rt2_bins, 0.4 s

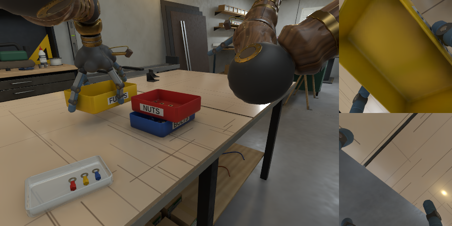R 558 -408 175, 28 -9 -96, 4 -99 11, 173, tips 0 -97 179, 144 0 160, 0 96 179, -144 0 160. L 930 -37 103, 25 -21 -95, -96 -21 -21, 146, tips 0 87 179, 119 0 175, 2 -79 179, -131 -1 168. Camera 281 328 280, 62 -70 -35, -76 -65 -1

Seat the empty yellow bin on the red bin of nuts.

0 128 128 128 128 128 128 28 128 128 128 128 128 128 128 128 128 128 128 128 84 108 170 128 128 119 84 128 128 128 128 128 128 128 128 128 128 128 128
